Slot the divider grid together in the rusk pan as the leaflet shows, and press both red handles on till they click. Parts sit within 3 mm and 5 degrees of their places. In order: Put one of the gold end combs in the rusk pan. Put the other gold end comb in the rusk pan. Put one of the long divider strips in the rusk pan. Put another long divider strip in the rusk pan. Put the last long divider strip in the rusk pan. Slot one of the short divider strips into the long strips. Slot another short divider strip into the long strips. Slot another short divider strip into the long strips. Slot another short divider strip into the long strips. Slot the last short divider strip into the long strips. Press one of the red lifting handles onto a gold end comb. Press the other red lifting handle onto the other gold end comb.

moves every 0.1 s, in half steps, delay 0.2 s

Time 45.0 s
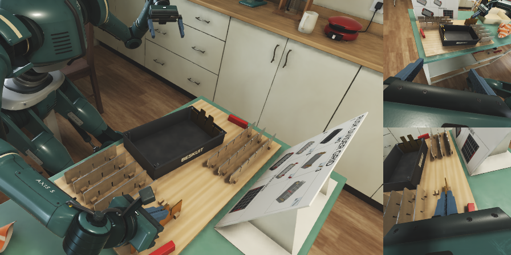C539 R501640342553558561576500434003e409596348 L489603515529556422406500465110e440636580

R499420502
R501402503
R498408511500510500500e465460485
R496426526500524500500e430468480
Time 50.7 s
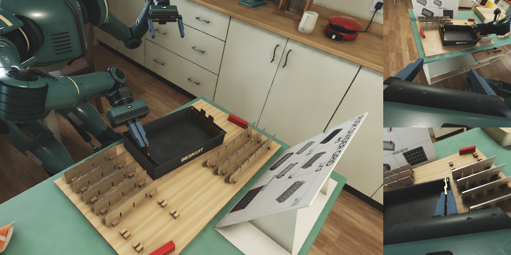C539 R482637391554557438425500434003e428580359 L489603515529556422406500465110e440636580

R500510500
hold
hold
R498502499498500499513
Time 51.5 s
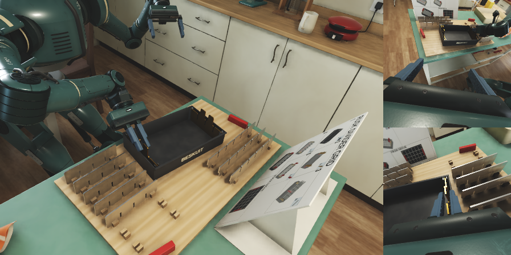C539 R482639391554557438425500434016e428581359 L489603515529556422406500465110e440636580

R500480500
R502448501500500500503e490468494
R511434502502490501500e479458492
R523440505501478503500
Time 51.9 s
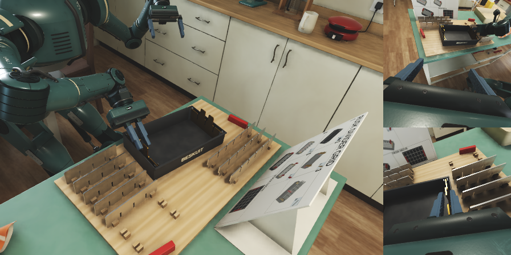C539 R482636391554557438425500434016e428580359 L489603515529556422406500465110e440636580

R530462505499470502500
R535480505499464502500
R536494506499462502500
R535500508502464501500
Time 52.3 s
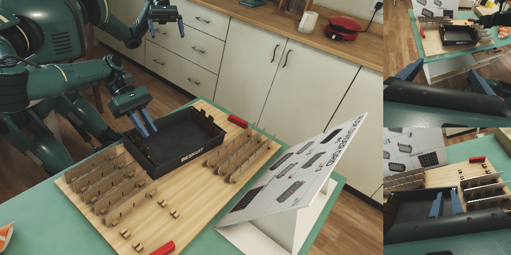C539 R487625392563558448438499422019e422573356 L489603515529556422406500465110e440636580

R534504507502464501500
R534504507499464502500e470500484
R532504508499464502500e476496490
R532502508501464503500
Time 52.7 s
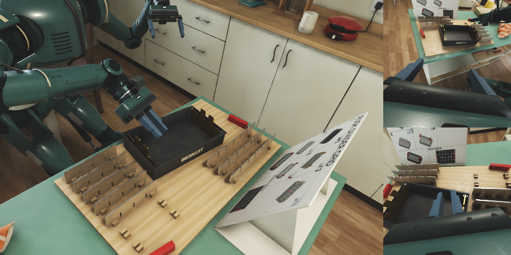C539 R495625394574559468462498408019e415574351 L489603515529556422406500465110e440636580

R531504507501464503500
R531504507502464501500
R530504509502466501500
R530502509501464503500
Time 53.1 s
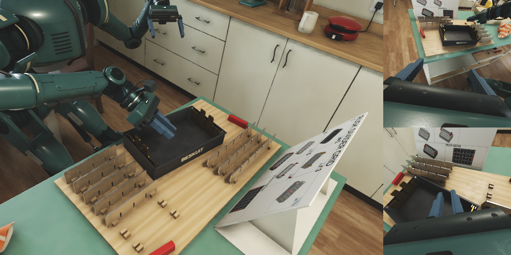C539 R502626396579560489488497401019e410574349 L489603515529556422406500465110e440636580

R530502509501464503500e497486501
R528502508499464502500e504482505
R528502508499464502500e509482508
R528504508501464503500e514488508
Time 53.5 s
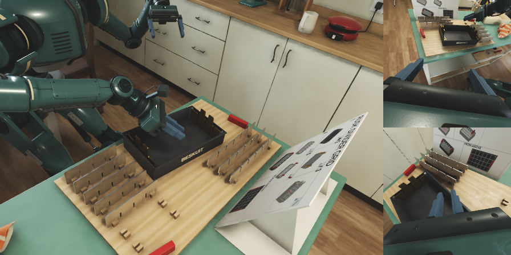C539 R509627398578562511515498401019e408573348 L489603515529556422406500465110e440636580

R528502508502464501500e518496509
R526502507500466500500e517508506
R525502506499468502500e520530503
R524502508499466502500e522546502
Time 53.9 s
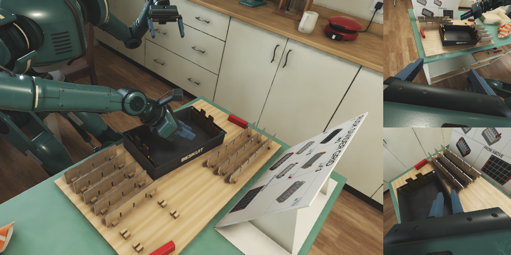C539 R515628399571563531541499409019e411570350 L489603515529556422406500465110e440636580

R522504509499464502500e525546506
R522504509501466503500
R519502507502470501500
R513502506500476500500
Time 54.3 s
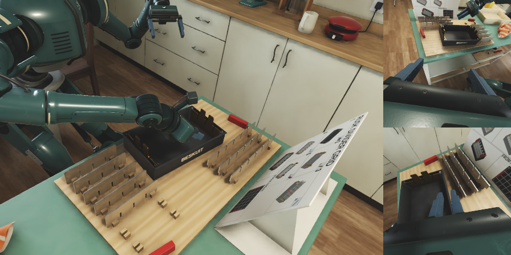C539 R521628401560564547562499422019e416578351 L489603515529556422406500465110e440636580

R510500504500486500500
R506500501500494500500
hold
hold
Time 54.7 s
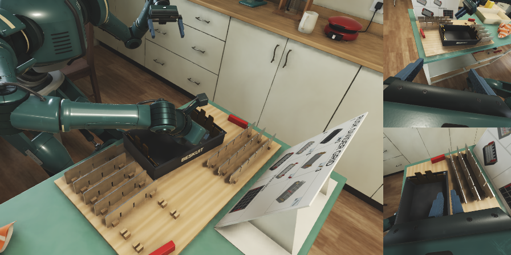C539 R523628402552564556573500432019e422584354 L489603515529556422406500465110e440636580

hold
B506504501
B516512503
B528521506
R502502504 B536526507
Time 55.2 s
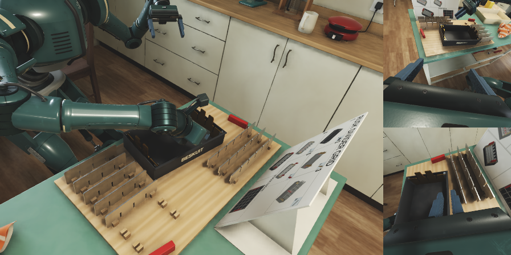C539 R524628402552564556573500432019e423584354 L489603516529556423406501465110e441636580

B538528507
B536527507
B529521506
B519514504
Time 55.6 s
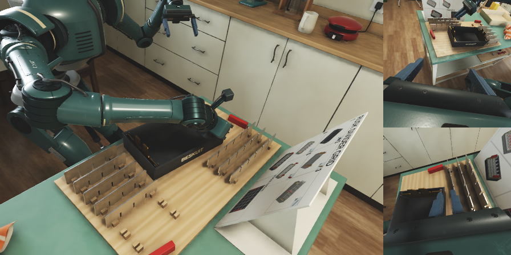C539 R540628411551564557575500433019e442584362 L503603523531556423407500463110e455636588

hold
L497498498500500500500
hold
hold
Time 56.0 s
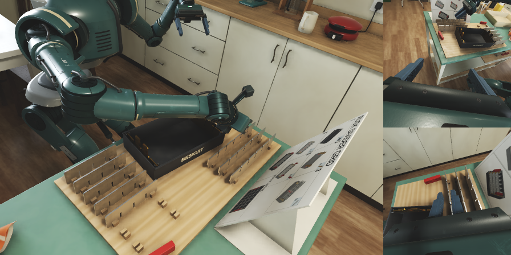C539 R554629419550564558576500435019e454584367 L516603531531556423407500462110e464636594

hold
hold
R500504500
R500526500
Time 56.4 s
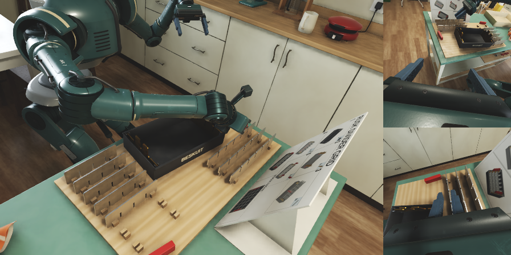C539 R553628418550564558576500435019e453584367 L515603530531556423407500462110e463636593

R502548501
R503562499
R501564498500500500497
R500556500
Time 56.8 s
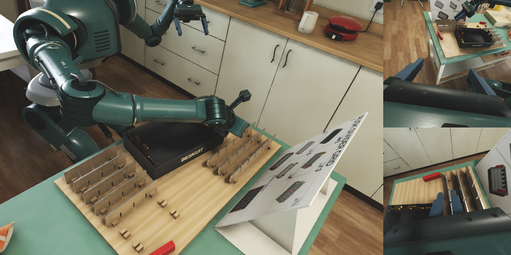C539 R553634418550564558576500435019e453587367 L515603530531556423407500462110e463636593

R500542500
R500524500501500498500
hold
hold
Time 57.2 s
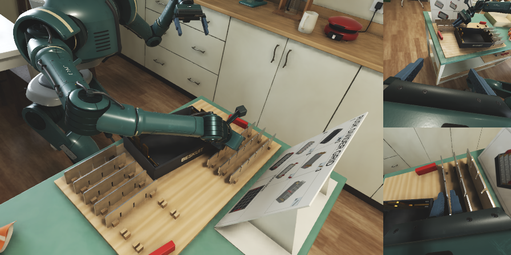C539 R553646418550564558576500435016e454593368 L515603530531556423407500462110e463636593

R500500500500500500484
hold
hold
hold
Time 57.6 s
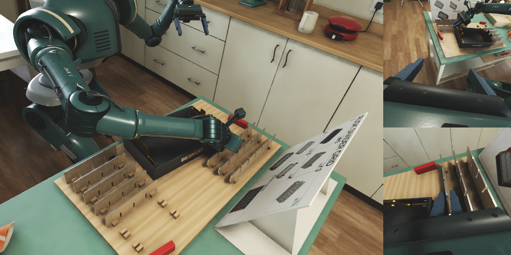C539 R553647418551563558576500435011e454594368 L515603530531556423407500462110e463636593

R500496500
R500472500
R500442500
R500414500
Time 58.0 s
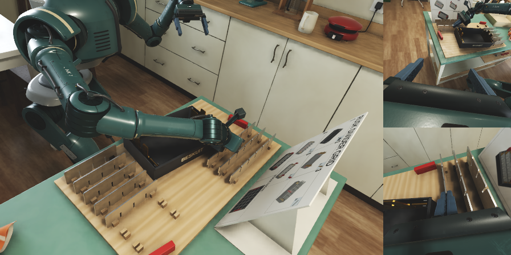C539 R553647418550563559576500435003e454594368 L515603530531556423407500462110e463636593

R498400499e492448495
R485400502e483444489
R465410507501502503500
R436438508501504503500
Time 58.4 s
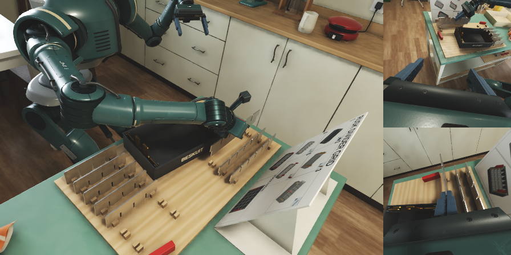C539 R553630418551564558576500435003e453586367 L515603530531556423407500462110e463636593

R411464511499506502500
R398484512499508502500
R396494513499508502500
R396500513499506502500
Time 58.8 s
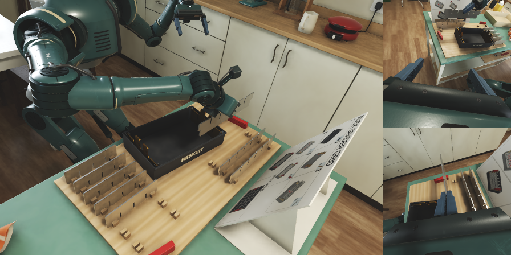C539 R540616420552565556573500432003e441577361 L515603530531556423407500462110e463636593

R394504514499506502500
R396510513499506502500
R400520513499508502500
R421540510501506503500
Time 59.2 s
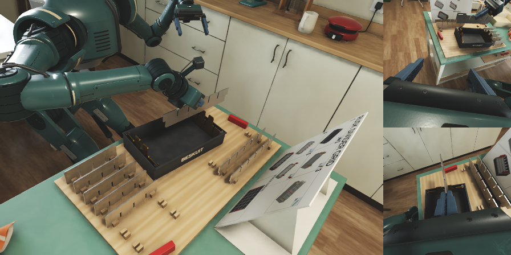C539 R517615422555565552569500428003e422577355 L515603530531556423407500462110e463636593

R446560507501502503500
R475562503499500502500
R490550501
R498528499
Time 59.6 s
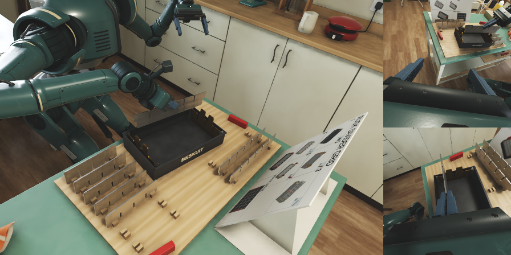C539 R499623424556566550566501425003e408583353 L515603530531556423407500462110e463636593

hold
hold
hold
R502502501
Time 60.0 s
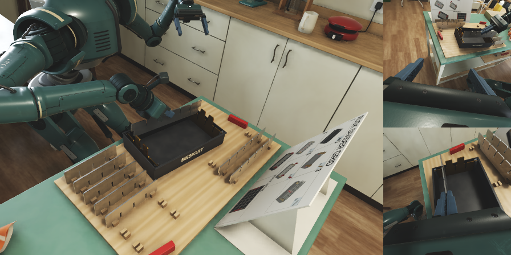C539 R498630424556567550566500425003e407584353 L515603530531556423407500462110e463636593

R502506501500502500500
R500508500
R500508500
R500510500
R500512500
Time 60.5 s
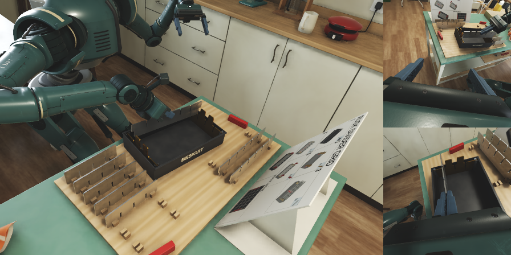C539 R499631425556567549565500424003e408585353 L515603530531556423407500462110e463636593

R498512499
R498512499
R500512500e502496501
R500510500e503492502
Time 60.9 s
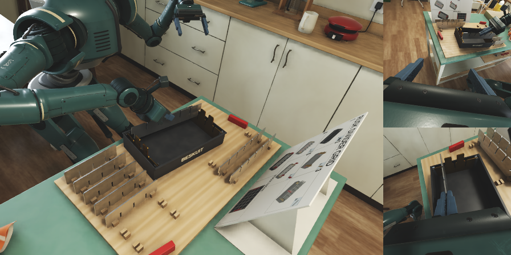C539 R498634425556567549565500424003e408585353 L515603530531556423407500462110e463636593

R500510500
R500510500
R500512500
R500510500
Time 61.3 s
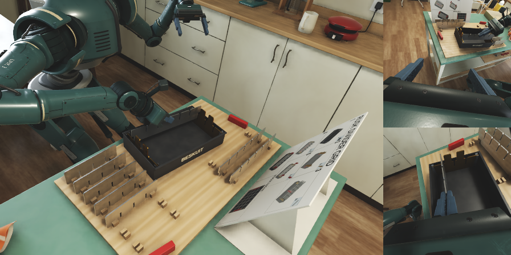C539 R498636424556566549565500424003e409584353 L515603530531556423407500462110e463636593

R500510500
R503508502
R506508506
R505508503501500498500
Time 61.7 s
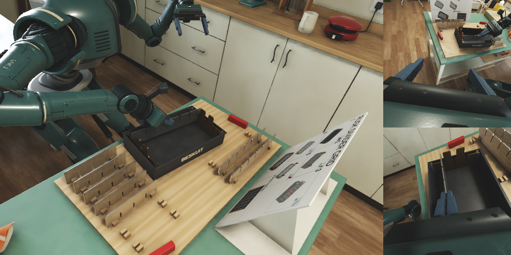C539 R498638424556566549565500424003e409584353 L515603530531556423407500462110e463636593

R500508500
R498508499502500497500
R498510499
R499510497501500498500
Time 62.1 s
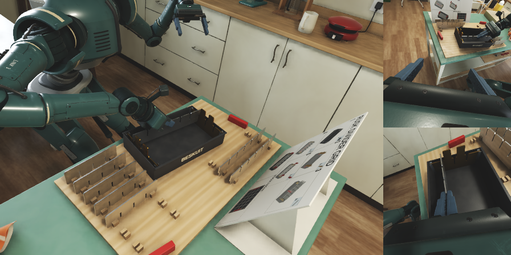C539 R499640425557566550566501424003e411585353 L515603530531556423407500462110e463636593

R498510496501500498500
R497510498501500498500
R498510499
R500512500
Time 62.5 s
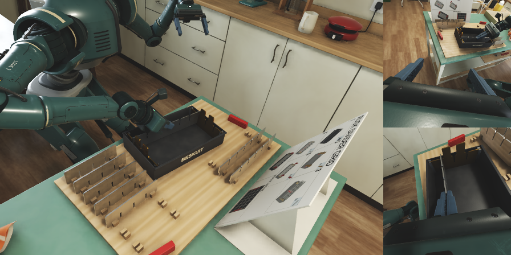C539 R499643425558564550566500425003e410585353 L515603530531556423407500462110e463636593

R500512500
R500510500
hold
hold
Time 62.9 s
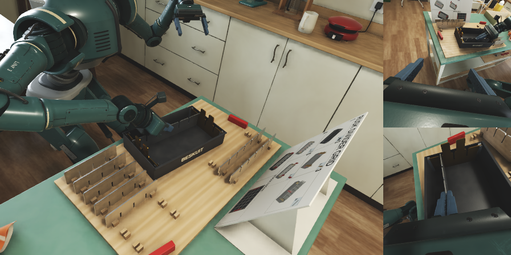C539 R499645425558564551566500425003e411586353 L515603530531556423407500462110e463636593

hold
hold
R500502500499500502513
hold
hold
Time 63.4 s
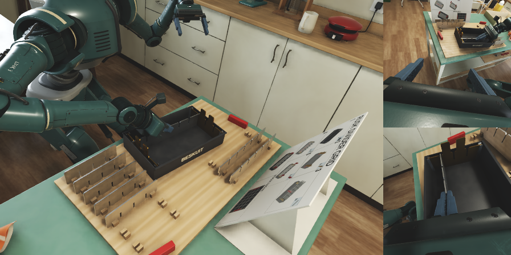C539 R499646425558563551566500425003e411586353 L515603530531556423407500462110e463636593

R500498500500500500500
R500492500
R500462500
R506432499500500500503
